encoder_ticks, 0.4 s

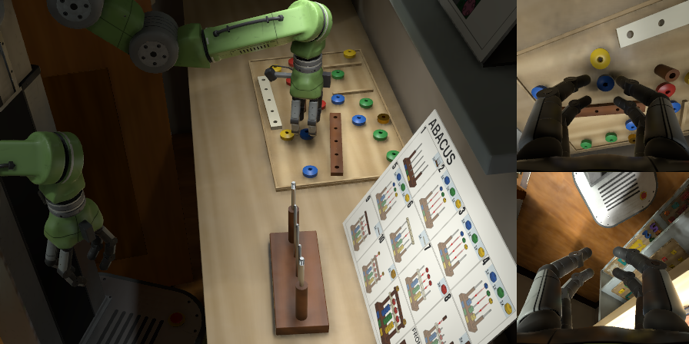R joints -8 -67 32 129 141 116 86, 168 -185 65, 0 0 -100, 46 89 0, 30, tips 18 -23 146, 18 23 147, -18 23 147, -18 -23 147. L joints 20 -17 54 65 45 -127 -60, 442 329 51, 0 -1 -100, -9 100 -1, 35, tips 18 26 147, 18 -26 147, -18 -26 147, -18 26 147. Torso joints 726. Base. Camera 721 -854 982, -24 71 -66, 96 29 -4
1956,1290,2416,3516,3654,3370,3031,30,18,-23,146,18,23,147,-18,23,147,-18,-23,147,2276,1852,2660,2783,2561,608,1364,35,18,26,147,18,-26,147,-18,-26,147,-18,26,147,726,0,0,2048

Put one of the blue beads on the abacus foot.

1955,1290,2416,3516,3654,3371,3032,30,18,-23,147,18,23,147,-18,23,147,-18,-23,147,2282,1855,2660,2780,2557,611,1373,36,18,26,146,18,-26,147,-18,-26,147,-18,26,147,726,0,0,2048
